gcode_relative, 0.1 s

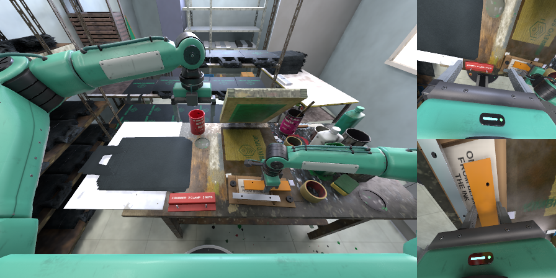R 435 -257 29, -1 -8 -100, 100 -7 0, 45. L 540 46 323, 0 0 -100, 0 -100 0, 110. Base. Head 0 45. Camera 137 -1 623, 71 0 -71, 0 -100 0

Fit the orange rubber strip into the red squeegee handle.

T1 G91 G1 X-0.6 Y1.1 Z5.9 A0.0 B0.0 C0.0 S35.2
T2 G91 G1 X-3.0 Y4.9 Z-4.9 A-0.5 B-0.5 C-2.0 S110.0
